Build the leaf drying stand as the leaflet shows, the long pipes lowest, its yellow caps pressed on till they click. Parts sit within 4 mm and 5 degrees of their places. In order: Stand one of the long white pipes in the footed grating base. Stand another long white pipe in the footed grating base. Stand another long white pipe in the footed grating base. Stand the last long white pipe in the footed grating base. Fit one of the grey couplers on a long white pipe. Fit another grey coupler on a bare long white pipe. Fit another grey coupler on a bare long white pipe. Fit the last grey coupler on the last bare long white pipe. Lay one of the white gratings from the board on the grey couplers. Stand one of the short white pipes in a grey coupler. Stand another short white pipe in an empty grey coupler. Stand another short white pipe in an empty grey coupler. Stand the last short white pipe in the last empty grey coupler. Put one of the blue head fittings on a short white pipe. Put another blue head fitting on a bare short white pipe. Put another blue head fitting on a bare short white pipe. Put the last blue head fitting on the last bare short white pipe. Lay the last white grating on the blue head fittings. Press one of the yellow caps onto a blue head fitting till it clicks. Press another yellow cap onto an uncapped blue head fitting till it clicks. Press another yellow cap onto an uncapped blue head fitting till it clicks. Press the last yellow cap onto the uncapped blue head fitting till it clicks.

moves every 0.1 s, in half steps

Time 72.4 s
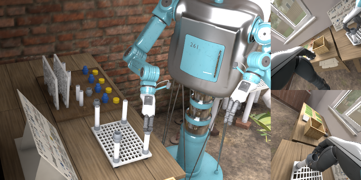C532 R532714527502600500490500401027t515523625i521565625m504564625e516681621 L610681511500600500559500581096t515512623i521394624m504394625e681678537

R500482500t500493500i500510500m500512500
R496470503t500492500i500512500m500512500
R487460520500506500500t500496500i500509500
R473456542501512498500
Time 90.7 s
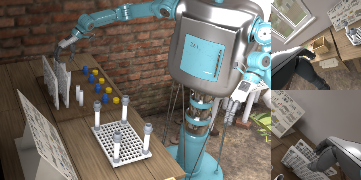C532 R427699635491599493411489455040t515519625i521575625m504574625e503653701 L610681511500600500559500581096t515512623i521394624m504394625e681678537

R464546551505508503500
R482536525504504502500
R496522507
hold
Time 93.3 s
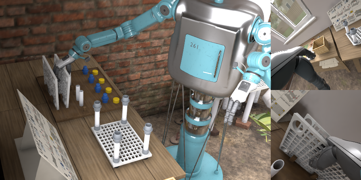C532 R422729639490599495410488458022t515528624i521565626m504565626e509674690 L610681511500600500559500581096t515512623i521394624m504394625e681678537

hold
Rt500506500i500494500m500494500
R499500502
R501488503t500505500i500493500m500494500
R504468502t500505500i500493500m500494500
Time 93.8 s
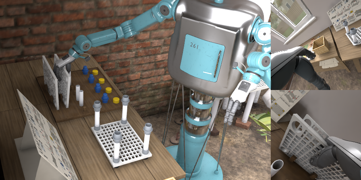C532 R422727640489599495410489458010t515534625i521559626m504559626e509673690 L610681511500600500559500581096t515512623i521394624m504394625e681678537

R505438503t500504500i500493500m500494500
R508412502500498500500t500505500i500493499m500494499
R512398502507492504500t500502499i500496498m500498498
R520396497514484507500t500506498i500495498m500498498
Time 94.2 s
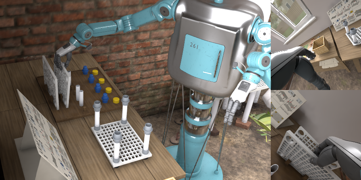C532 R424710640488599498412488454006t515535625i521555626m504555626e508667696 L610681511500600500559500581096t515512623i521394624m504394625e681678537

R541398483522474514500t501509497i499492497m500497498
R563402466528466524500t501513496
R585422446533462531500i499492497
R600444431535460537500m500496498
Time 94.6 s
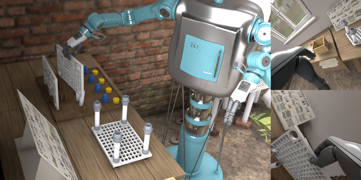C532 R438691632468594514429486431004t515536625i521554626m504556626e509661702 L610681511500600500559500581096t515512623i521394624m504394625e681678537

R604466419536456539500t501511496
R600480413535452541500
R591488410533450540500
R582492410535448537500
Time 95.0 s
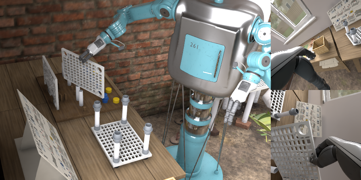C532 R457687614436575519461490408001t517537624i521553625m504555625e504656700 L610681511500600500559500581096t515512623i521394624m504394625e681678537

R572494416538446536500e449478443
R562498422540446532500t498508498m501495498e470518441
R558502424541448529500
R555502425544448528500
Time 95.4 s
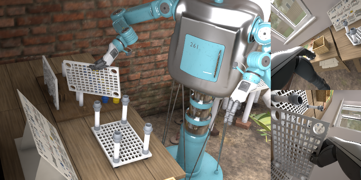C532 R469686597415552510498515401000t518538624i521552625m504555626e496658688 L610681511500600500559500581096t515512623i521394624m504394625e681678537

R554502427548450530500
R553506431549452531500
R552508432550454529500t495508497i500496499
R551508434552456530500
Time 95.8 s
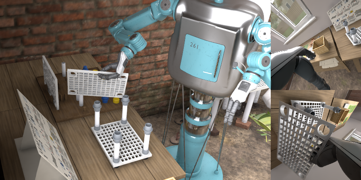C532 R479687581406532494523551417000t518538624i521552625m504555626e495668670 L610681511500600500559500581096t515512623i521394624m504394625e681678537

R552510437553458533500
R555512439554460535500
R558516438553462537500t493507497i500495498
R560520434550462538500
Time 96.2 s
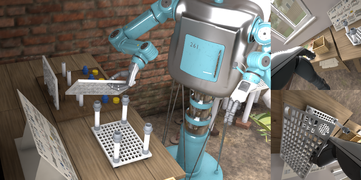C532 R491689567404514475525584451000t519538624i521553625m504554625e496673650 L610681511500600500559500581096t515512623i521394624m504394625e681678537

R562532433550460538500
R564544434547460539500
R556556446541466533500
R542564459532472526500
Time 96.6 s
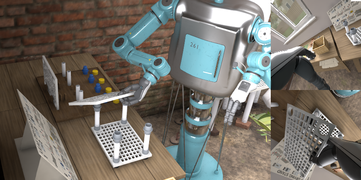C532 R503699553412502453510599486000t520538624i521553625m504554625e502675633 L610681511500600500559500581096t515512623i521394624m504394625e681678537

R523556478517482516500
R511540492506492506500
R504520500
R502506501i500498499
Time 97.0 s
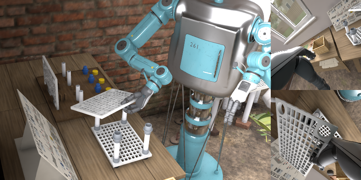C532 R505706551415501448506599491000t518537624i521551625m504555625e505677631 L610681511500600500559500581096t515512623i521394624m504394625e681678537

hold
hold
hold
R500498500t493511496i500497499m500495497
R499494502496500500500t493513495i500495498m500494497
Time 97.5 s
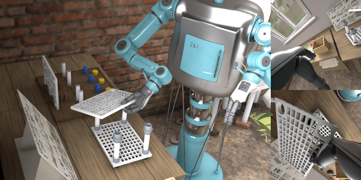C532 R505706551415501448506599491000t518538624i521551624m504555625e505677631 L610681511500600500559500581096t515512623i521394624m504394625e681678537

R498488504490500497500
R497484505485500494500t493513495
R496478507481502492500m501493497
R495472509476500490500
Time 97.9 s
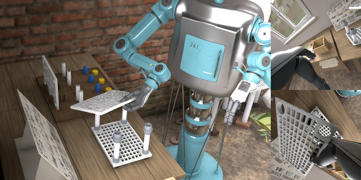C532 R505703552415499448511598481000t518538624i521551624m504555625e503677635 L610681511500600500559500581096t515512623i521394624m504394625e681678537

R494464511471500487500
R494458515467498485500
R492450519465498484500
R489446521464500483500
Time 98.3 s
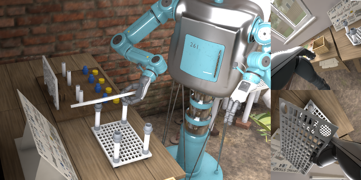C532 R504694555415497448522589459000t519538624i521551624m505555625e499675644 L610681511500600500559500581096t515512623i521394624m504394625e681678537

R486442522465506486500
R483440523467514489500
R480442521470524493500
R478446520474532498500
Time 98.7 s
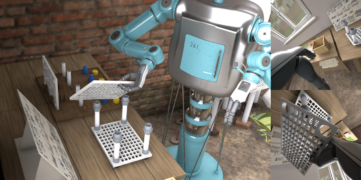C532 R500682560410494457525573437000t519538624i521551624m505554625e497674650 L610681511500600500559500581096t515512623i521394624m504394625e681678537

R477450517478536499500
R475454518480538499500
R474456520484538501500e510504464
R471458521484538501500e506500463
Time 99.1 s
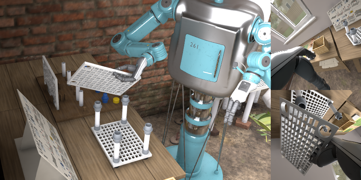C532 R494672565402491484507563422000t519538624i521551624m505555625e500676645 L610681511500600500559500581096t515512623i521394624m504394625e681678537

R467460523484538501500
R464462526485538499500e514508478
R458462532482536500500e523518487
R454464539480536499500e527526496
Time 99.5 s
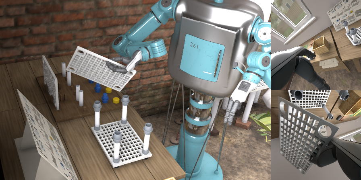C532 R486664572401492513485552416000t519538624i521551624m505555625e502677640 L610681511500600500559500581096t515512623i521394624m504394625e681678537

R449466545479534498500e526526502
R444466550478534499500e525524509
R441470555478532499500e528528511
R438474558478530499500t491513495i500497499m500492496e536532510
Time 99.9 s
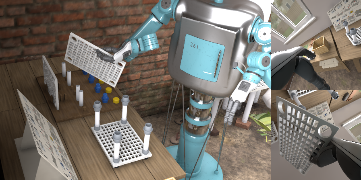C532 R475657584407498538465539415000t518539624i521551624m505555625e508683641 L610681511500600500559500581096t515512623i521394624m504394625e681678537

R437478559478530499500e540532505
R434480560479530500500e543528496
R433484562479528500500e531518494
R433488562480528499500
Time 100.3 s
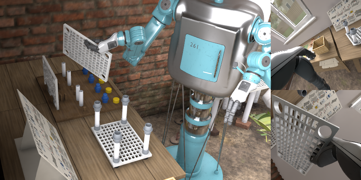C532 R461654598418508557447525419000t518539624i521550624m505555626e516689641 L610681511500600500559500581096t515512623i521394624m504394625e681678537

R433490562480528499500
R431492561482530500500
R431496561482528500500
R432500559483528498500
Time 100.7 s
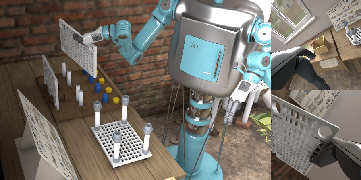C532 R447653612432518571430516430000t517539624i521550624m505555626e513687642 L610681511500600500559500581096t515512623i521394624m504394625e681678537

R431506558485526499500
R430510560485524499500
R431514558487522500500
R433516555487518500500m500491495
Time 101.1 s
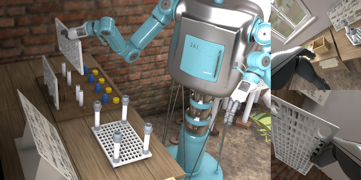C532 R433656626447528580418509443000t517539624i521550624m505555626e509685644 L610681511500600500559500581096t515512623i521394624m504394625e681678537

R440516550489516499500
R448514543491512500500
R458512532493510501500
R468510526496508500500
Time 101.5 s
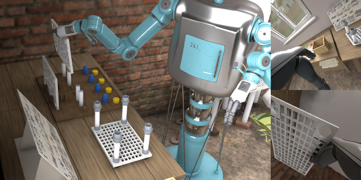C532 R422660635456534583413506451000t517539624i521550624m505556625e506682646 L610681511500600500559500581096t515512623i521394624m504394625e681678537

R478506516496504500500
R488502510498502499500
R495500504
R499500502500500500500
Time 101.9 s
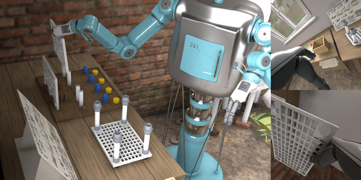C532 R419661638458535584412506454000t517539624i521550624m505556625e505681646 L610681511500600500559500581096t515512623i521394624m504394625e681678537

hold
hold
R500504500
R500510500m500490494
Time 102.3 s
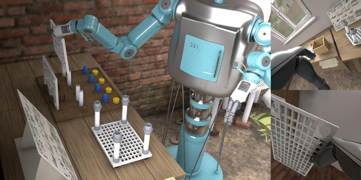C532 R419662638458536584412505453000t517539624i521550624m505556625e505681646 L610681511500600500559500581096t515512623i521394624m504394625e681678537

R500520500501498503500
R503532499500498504500
R503544499499498506500
R503554499498496508500
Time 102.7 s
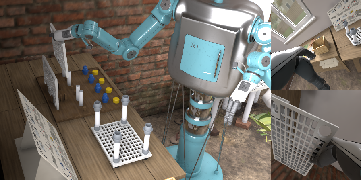C532 R419668638456535583412503452000t517539624i521550624m506556625e508685649 L610681511500600500559500581096t515512623i521394624m504394625e681678537

R502564501497494510500
R502572501497496510500
R503574499499498506500
R503572499
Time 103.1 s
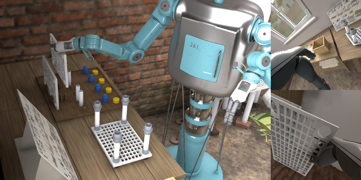C532 R419683638452533581413497450000t517539624i521550624m506556625e515690653 L610681511500600500559500581096t515512623i521394624m504394625e681678537

R500566500
R500560500
R501550498
R501538498
